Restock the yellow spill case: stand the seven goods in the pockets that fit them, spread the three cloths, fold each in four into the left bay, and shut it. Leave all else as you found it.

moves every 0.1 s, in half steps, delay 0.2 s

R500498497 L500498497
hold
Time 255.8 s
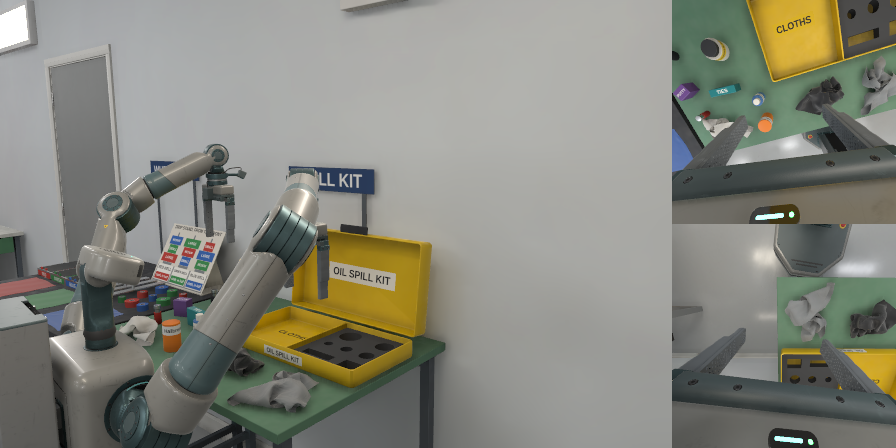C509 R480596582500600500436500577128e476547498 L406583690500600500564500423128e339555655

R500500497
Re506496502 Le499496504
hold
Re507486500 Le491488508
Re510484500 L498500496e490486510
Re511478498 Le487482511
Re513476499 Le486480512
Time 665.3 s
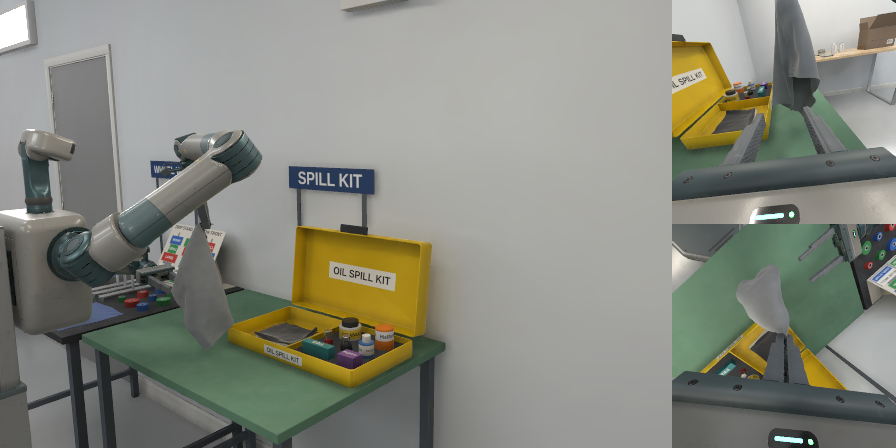C509 R399571679506593536497464593003e440512582 L364628711573516434433500426065e230615749

L503484480
hold
hold
L500496497
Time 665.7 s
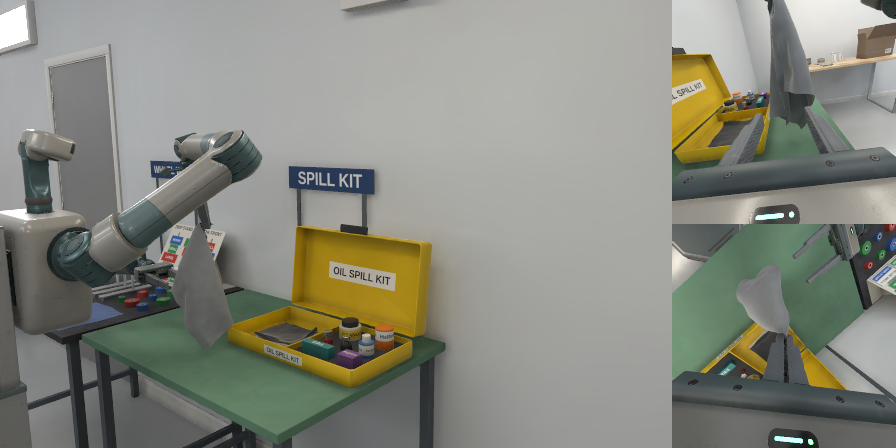C509 R399571679506593536497464593003e440512582 L365623706574511434433500426070e230615749

hold
hold
L500498497
L500498497500500500497
R500496497500502500500 L501498496500498497497
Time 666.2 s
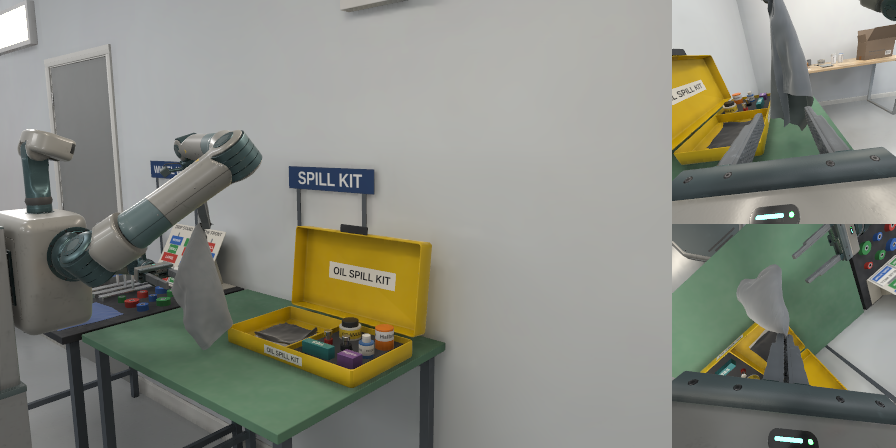C509 R399571679506593536497464593003e440512582 L365623705574510434433500426070e230615749

R500492497 L499496494498496496497
R500488497500504500500 L500494493496494492500
R500486497500504500500 L500492490494492491497
R498484496500506500500 L501490488494492488500
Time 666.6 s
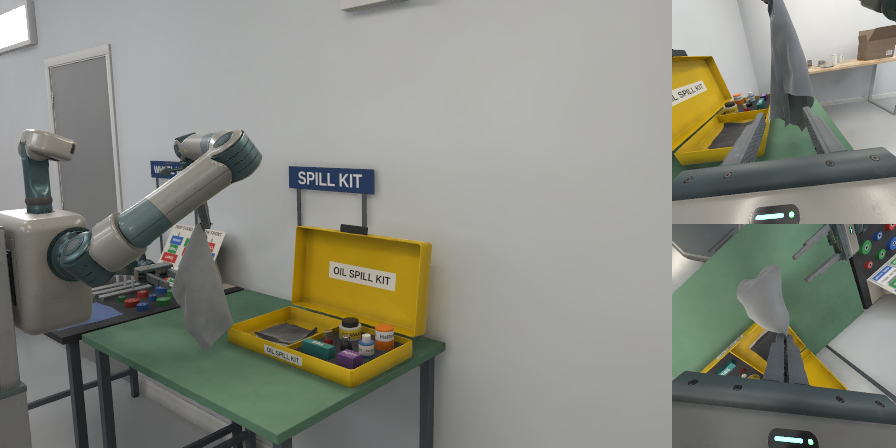C509 R399571679506593536497464593003e440512583 L366623705575509434434500425064e230616749

R498484496500506500500 L501490488494490488496
R500482497502506501500 L501488488494490488500e492542474
R498482499502506501500 L501490488493490490497e493546470
R498482499 L503490490493490490500e494550468
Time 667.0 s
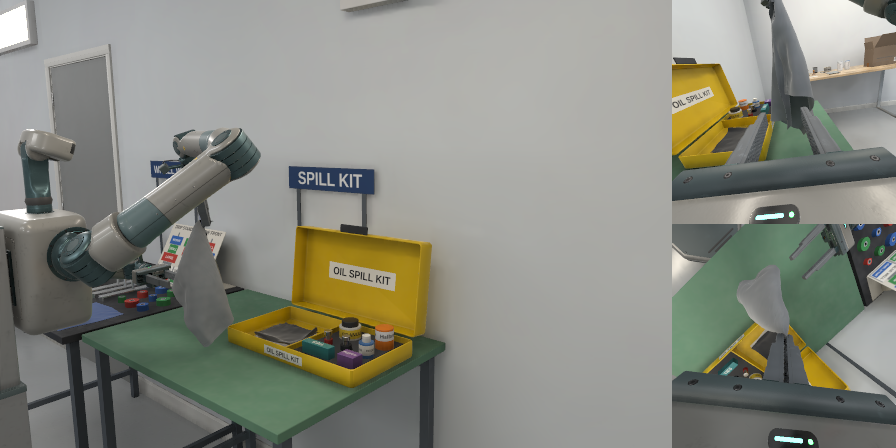C509 R399568678507593536500464593003e439510583 L366622704578503437437501422057e228620746

R500482497501506498500 L503490490493490490496e495548466
R500484497 L501490488494490488500e496548465
R500482497500506500500 L501488488494490488497e494550464
R500484497500506500500 L501488488492490487500
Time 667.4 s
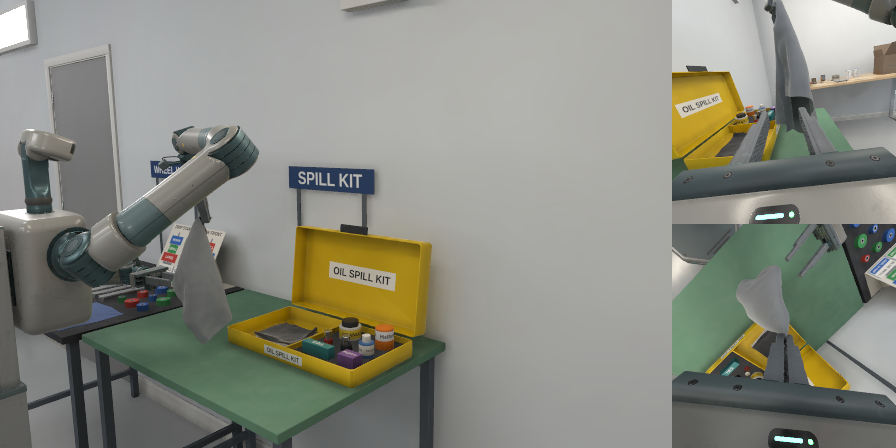C509 R399566679508593536502464593003e438509582 L366620702581496442442502419050e226627741

R500484497 L500490490492490487496
R500484497500504500500 L500490490492490487500
R497482498500506500500 L500490490494490488497
R497482498 L501490488493490490500e501546458
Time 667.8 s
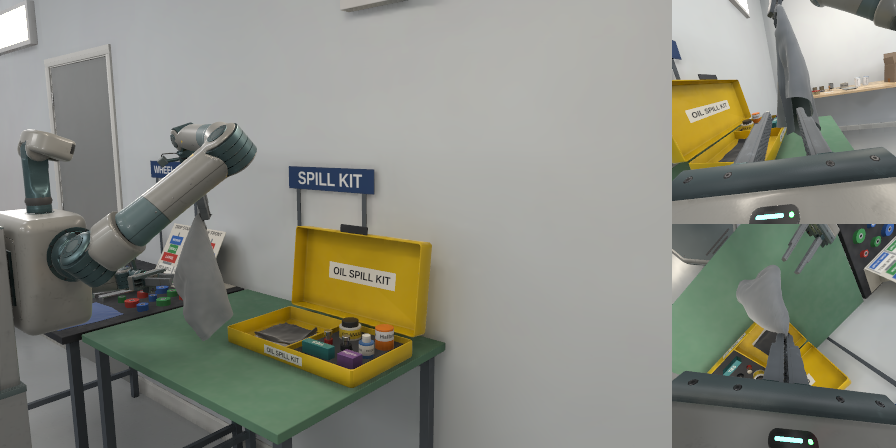C509 R399563679509593536505464593003e437508582 L366619701584488447447502415043e225635735

R498482499500506500500 L501488488493490490497e503548455
R500484497500506500500 L501490488493490490500e503548452
R500484497 L500490490494490488496e503544455
R500484497501506498500 L500490490494490488500
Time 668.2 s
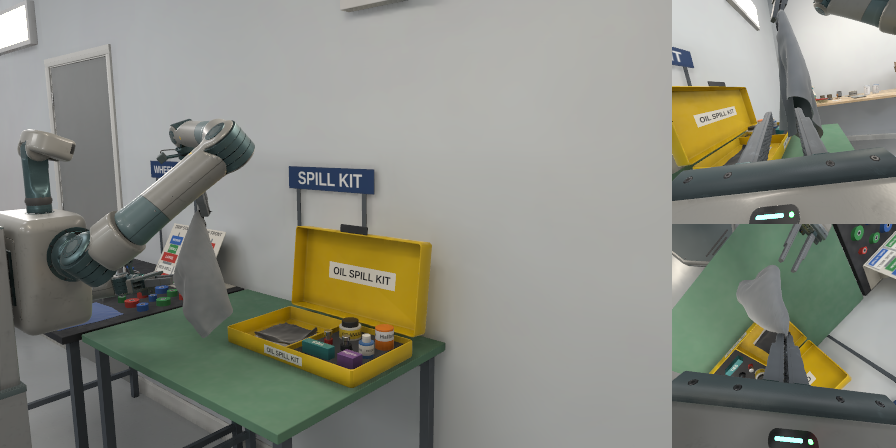C509 R399561679510593535508464593003e436506583 L366617700586481452452502412037e225642729

R500482497 L500490490492490487497
R500482497500506500500 L500488490494490488500
R500482497e491488498 L500490490494490488500
R500486497500506500500e491490498 L499490492494492491500
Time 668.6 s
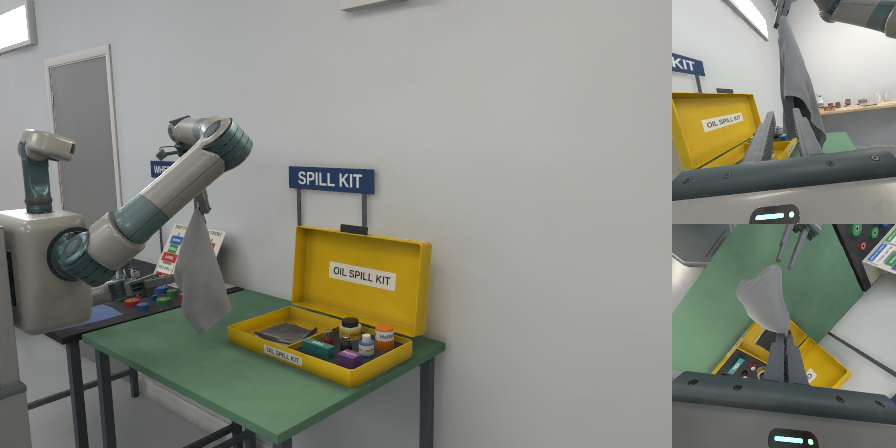C509 R399558679512593535510464593003e435504583 L367616698587473458457501410030e225648722

R497488498e493492500 L498494493494494491500
R497492498e496496502 L498494496496496495500
L500498497498498496497
L500498497500498500500
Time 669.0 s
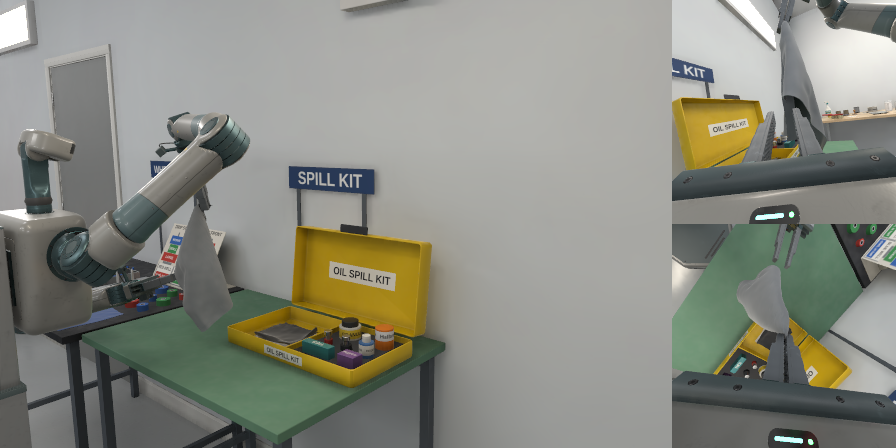C509 R399556679512593535513464592003e433503583 L367614697587467463461501408030e225654715

hold
hold
hold
hold
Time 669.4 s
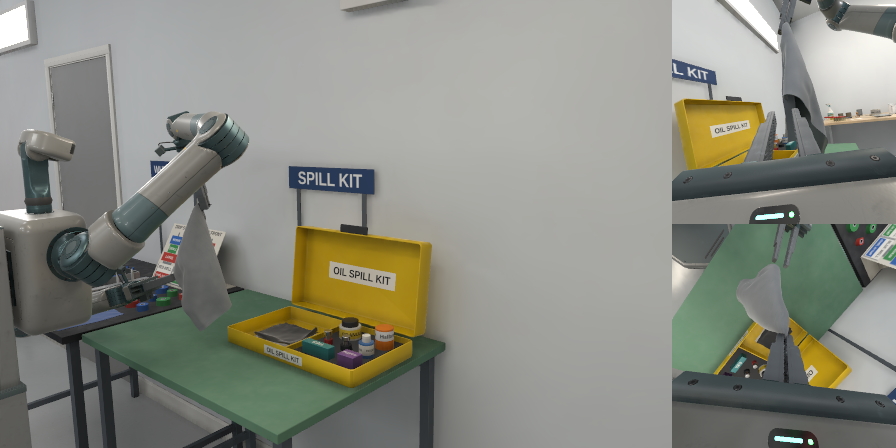C509 R399555679513593534513464592003e433502583 L367614697587466465463500407027e225656713

hold
hold
hold
hold
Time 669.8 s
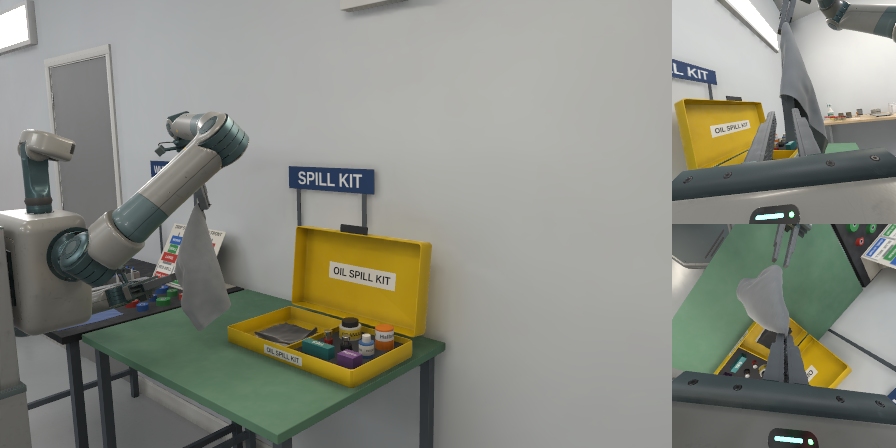C509 R399555679513593534513464592003e433502583 L367614697587466465463500407027e225655713

hold
hold
hold
hold
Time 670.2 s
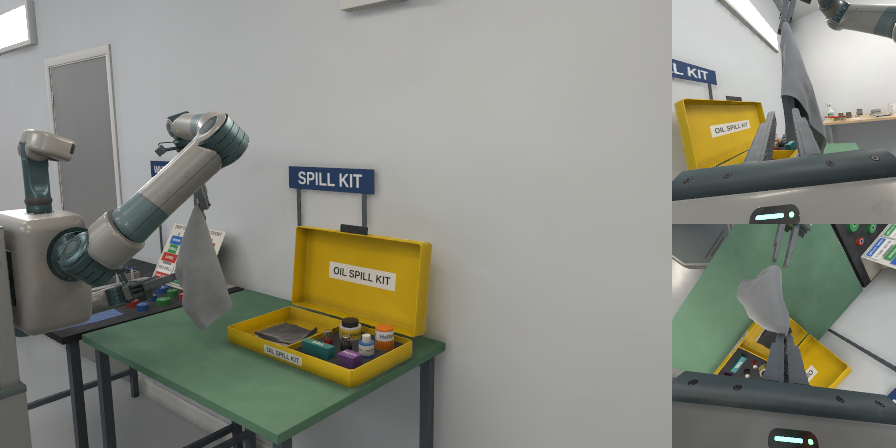C509 R399556679513593534513464592003e433502583 L367614697587466465463500407027e225655713

hold
hold
hold
hold
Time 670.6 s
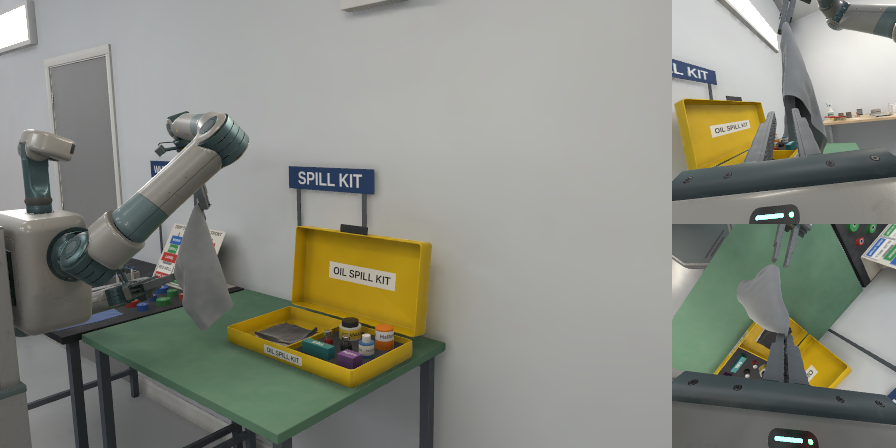C509 R399556679513593534513464592003e433502583 L367614697587466465463500407027e225655713

L505494496
L513492492
L525486486
L534482480
L541478478
R500498497 L545478476500500500497
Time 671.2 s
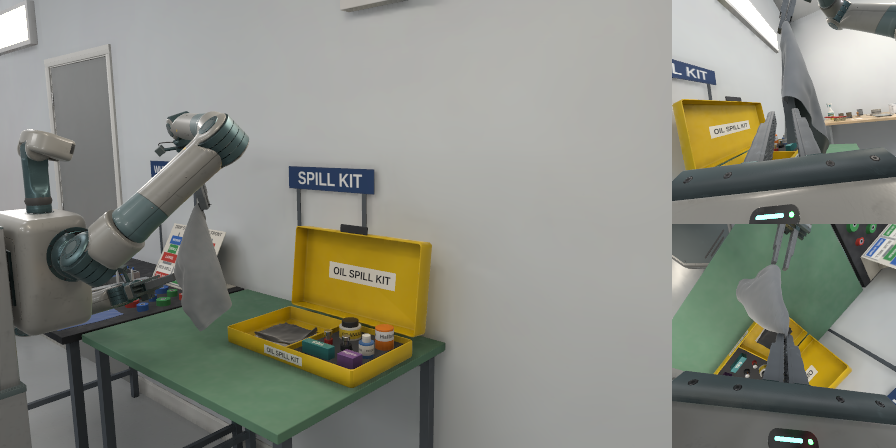C509 R399556679513593534513464592003e433502583 L369613696587466465463500407027e227655714

L545478476
L545476476
L545476476
L545476476
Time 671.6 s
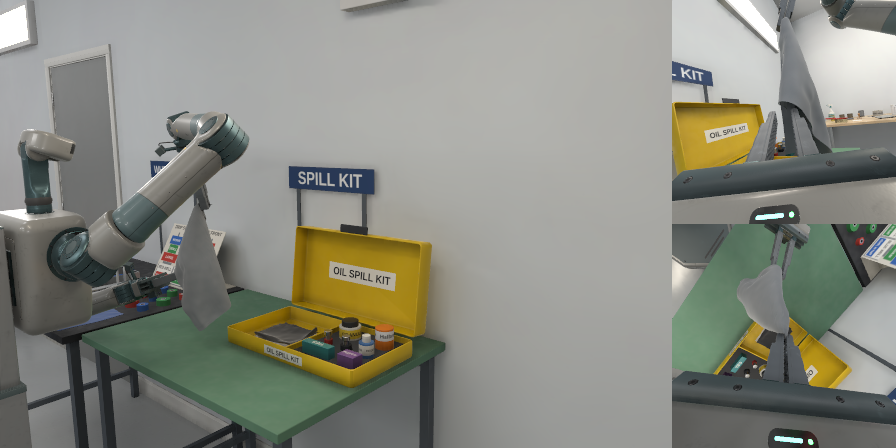C509 R399556679513593534513464592003e433502583 L377610692587466465463500407024e235655719

L545478476
L542478476
L534482480
L525486486
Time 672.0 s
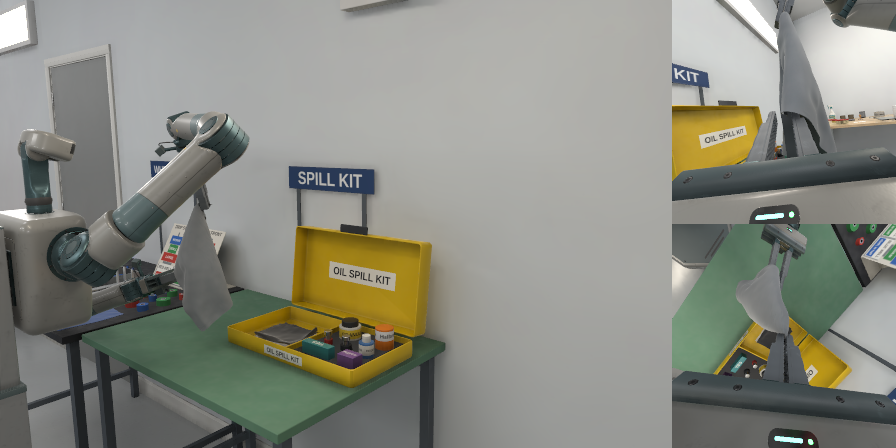C509 R399555679513593534513464592003e433502583 L384606688587466465463500407024e244653724

L514492491
L506494495
hold
hold
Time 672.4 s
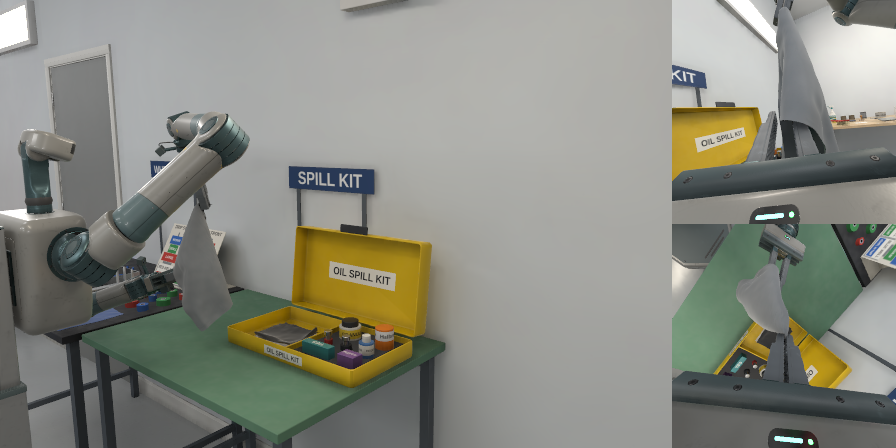C509 R399556679513593535513464592003e433502583 L389604686587466465463500407024e250651728

hold
hold
hold
hold
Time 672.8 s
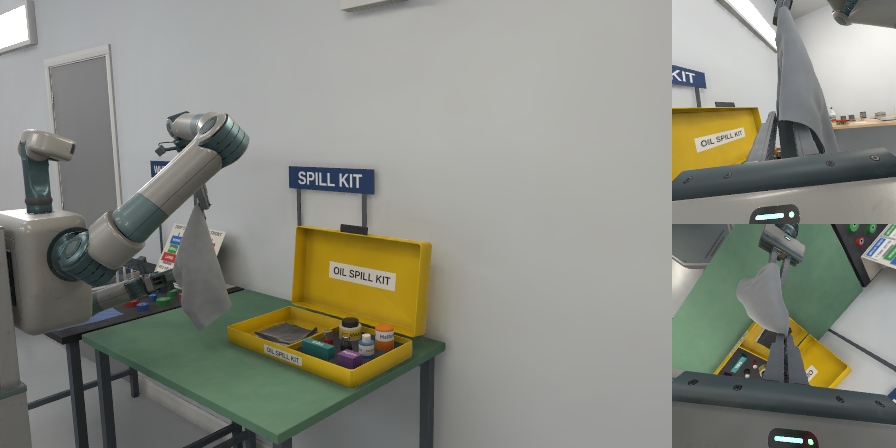C509 R399555679513593535513464592003e433502583 L389604686587466465463500407024e251651729

hold
hold
hold
hold
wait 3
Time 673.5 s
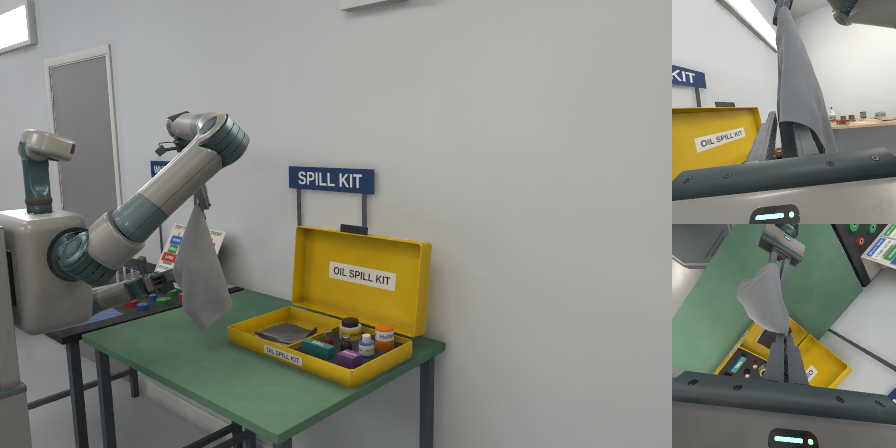C509 R399555679513593535513464592003e433502583 L389604686587466465463500407024e251651729

hold
hold
L497498500500500500490
L494498501500500500476
hold
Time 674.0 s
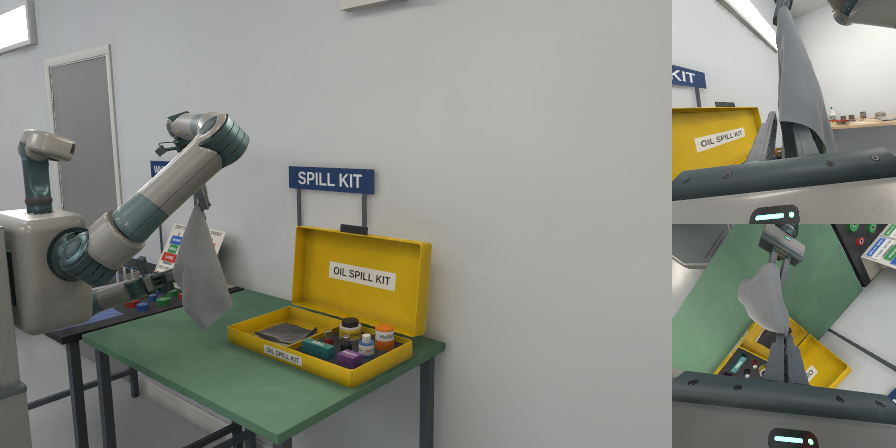C509 R399555679513593534513464592003e433502583 L389604686587466465463500407024e251651729

hold
L497498498
hold
hold
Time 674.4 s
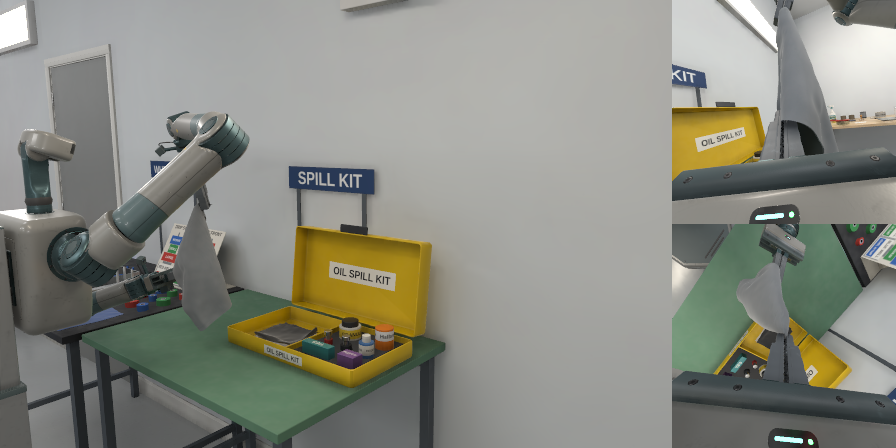C509 R399555679513593535513464592003e433502583 L388604687587466465463500407002e250651729

hold
hold
hold
hold
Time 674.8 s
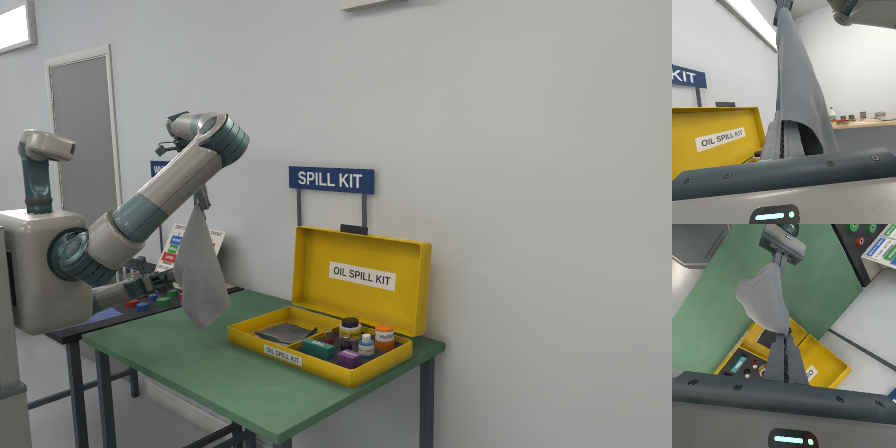C509 R399555679513593535513464592003e433502583 L388604687587466465463500407002e250651729

hold
hold
hold
hold
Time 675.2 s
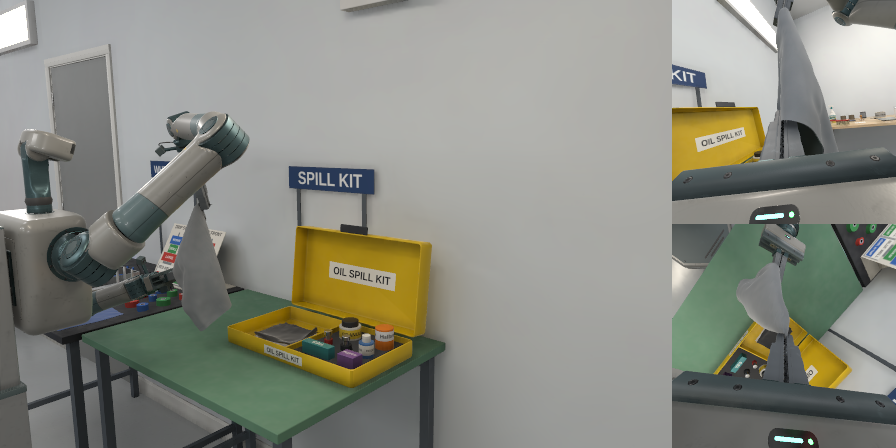C509 R399555679513593535513464592003e433502583 L388604686587466465463500407002e250651729

hold
hold
hold
hold
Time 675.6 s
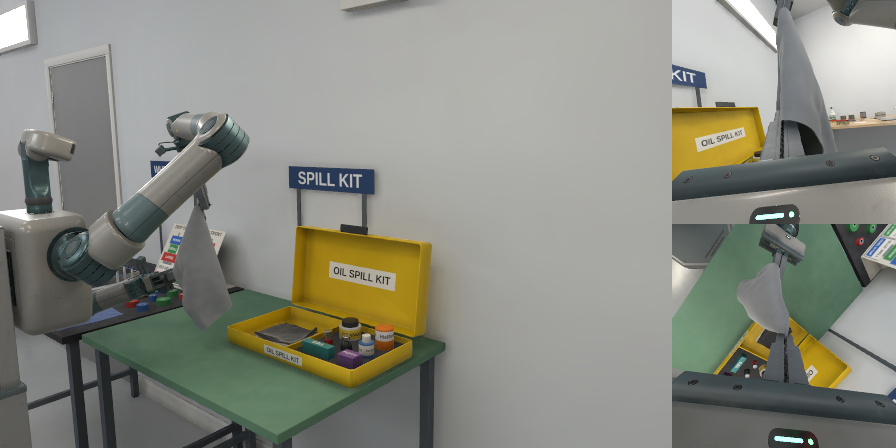C509 R399555679513593535513464592003e433502583 L388604686587466465463500407002e250651729

R496500499 L493496502502500501500
R493500500500500503500 L487496508504502505500
R488502503498498503500 L477492518506502512500
R484504505498496503500 L468490526507504518500
R480506507498496503500 L461486533509504519500
R478508509498496503500 L457488535509506522500
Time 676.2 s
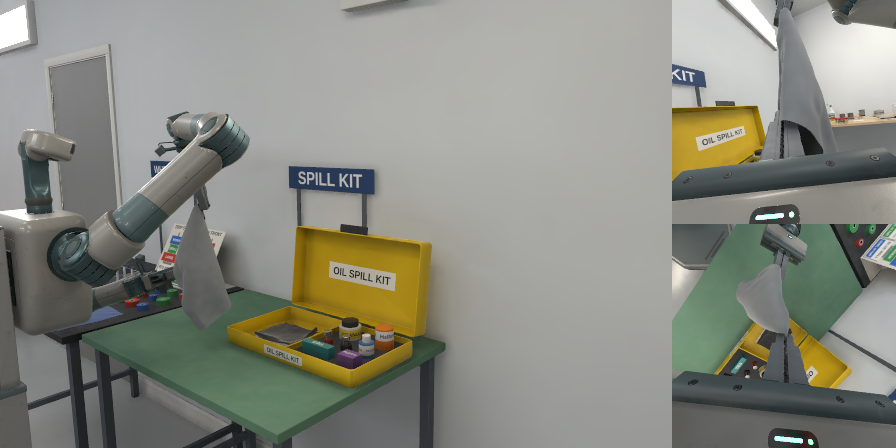C509 R398556679512593534513464592003e433502583 L387604688588469464462500408002e248647733

R477506508496496505500 L455486534511506523500
R478506506496494505500 L457486535511506523500
R478508506496494505500 L457486535511504523500
R478510506 L457486535511504523500
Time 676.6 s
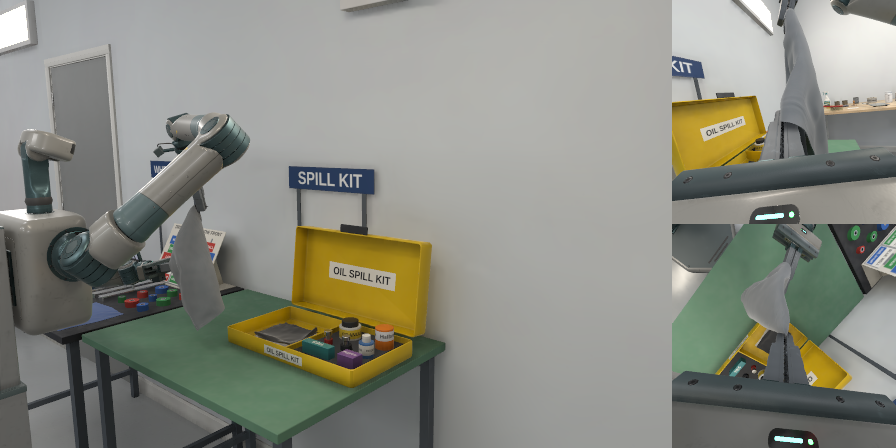C509 R395557681509594533512466593003e433503586 L380602693590481460460500409002e240627746

R478510506498496503500 L456484532512504521500
R479510505498496503500 L456484530513504522500
R478510503496496502500 L455482527515504523500
R478512503496496502500 L455480527515504523500
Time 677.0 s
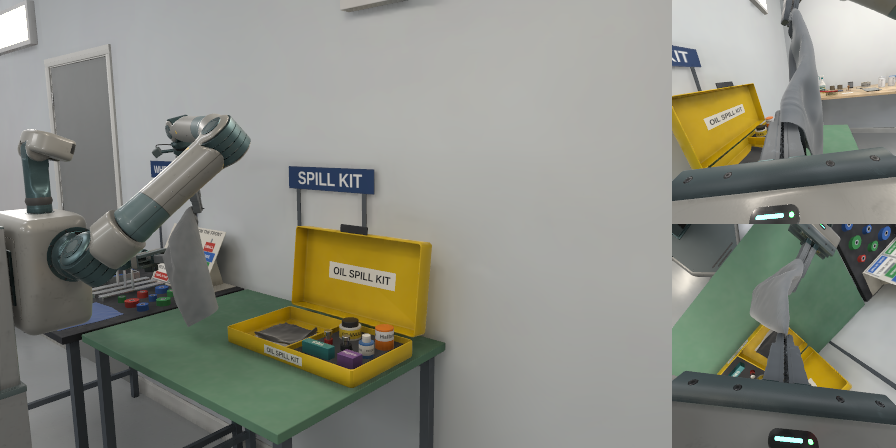C509 R392559682506595531510468594003e432503589 L373600700590494458458501409002e231606753

R476514502496496502500 L455478524517502525500
R476516502496496502500e493498522 L453478523517502525500e461390496
R476518502497496500500 L455478521518502526500
R476518502497496500500 L455478524519502524500
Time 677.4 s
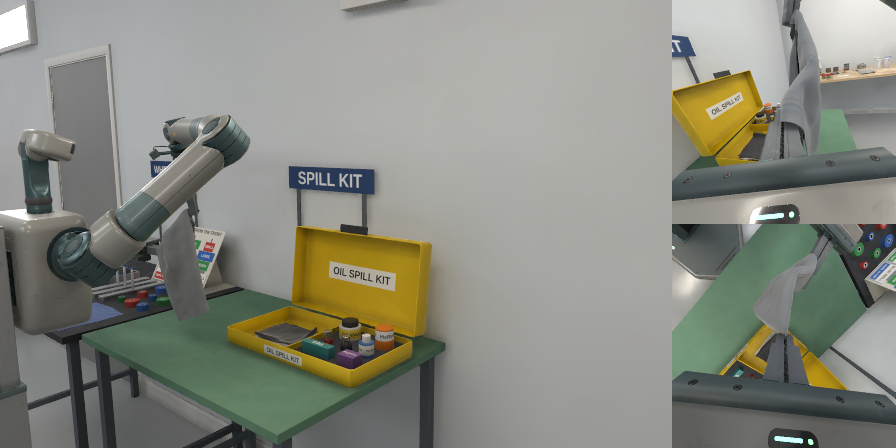C509 R388561683505596529508470595003e432503593 L366597704589509456456502410002e224586756

R476516502497496500500 L455478524518502523500
R478516503496496499500 L455478524518502523500
R478516503496496499500 L455478524518500523500
R476516502496496499500 L455478521519500524500
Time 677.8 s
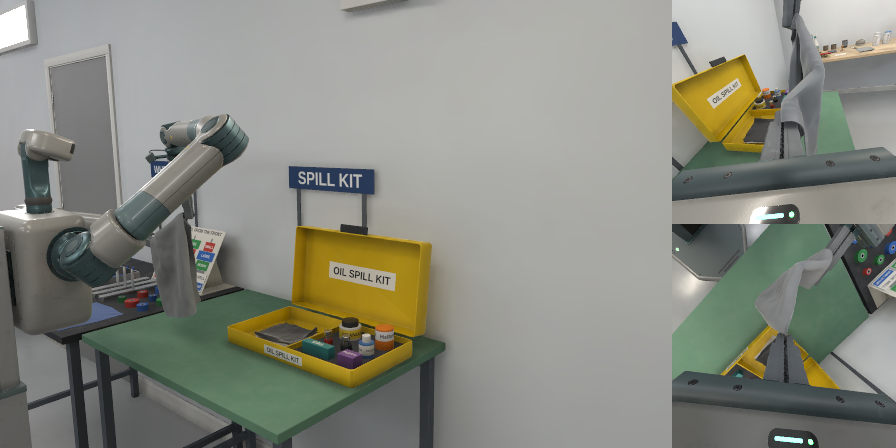C509 R384564684504596527505472596003e431502596 L359594709587526457454506411002e217571754

R476516502496496502500 L455476521519500524500
R477516501496496502500 L457478518518502523500e484468488
R477518501496496502500 L461480516518502523500e489468492
R479518502497496500500 L463482513517502520500
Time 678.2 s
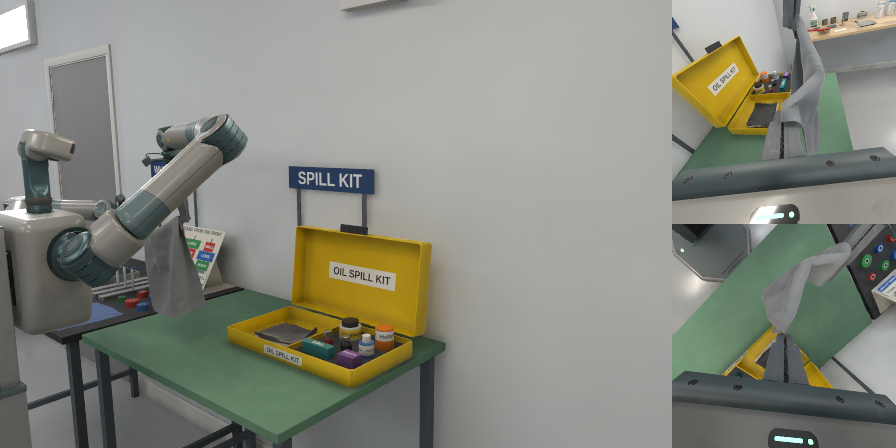C509 R380567686503597525503475597003e429502601 L351591713582541461453509412002e211565750

R480516500497496500500 L466484510517502520500
R480514500497496500500 L467484508519500519500
R478514499496496502500 L468486506519500519500
R478516499 L471486506519500519500
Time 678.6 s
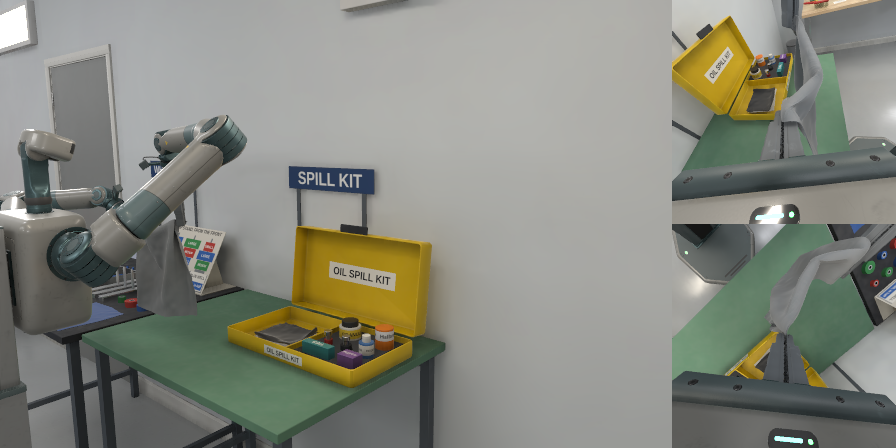C509 R376570686502597523501477597003e428502604 L345588716576554465451511413002e209560749

R478516499496498502500 L472488504519502519500
R478516499496498499500 L472488504519502519500
R480516500496498499500 L472488504517502517500
R480516500496496499500e488498523 L469486505517500517500
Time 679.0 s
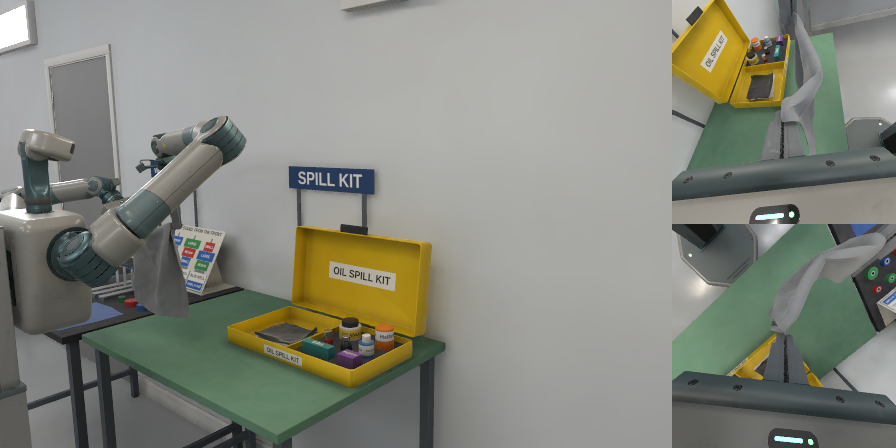C509 R373573687501598521500479598003e427503608 L340586718570565471450515415002e210556748

R480516500496496502500 L469486505517500517500
R480514497 L470486503519500519500
R480514497496498502500 L472486504519502519500
R480516497496498502500 L472486504519502519500
